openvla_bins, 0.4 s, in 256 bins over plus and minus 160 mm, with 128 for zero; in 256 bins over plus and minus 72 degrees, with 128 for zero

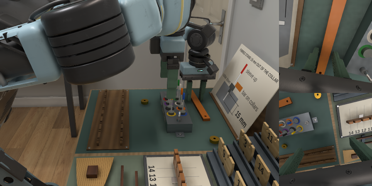R 68 -26 688, -1 90 44, 5 44 -90, 110. L 192 13 980, -1 90 44, -99 4 -10, 32. Base. Camera 1303, 0 -90 -44

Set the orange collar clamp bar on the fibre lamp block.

128 128 128 128 128 128 255 128 129 129 128 128 128 1 128 128 128
